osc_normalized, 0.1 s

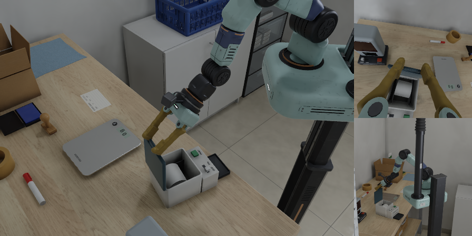R 435 234 234, 62 40 -67, 54 -84 0, 39. Camera 344 747 796, 5 -73 -68, -100 -7 1

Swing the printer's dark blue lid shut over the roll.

[-0.084, -0.055, -0.030, 0.000, 0.000, 0.000, 0.37]
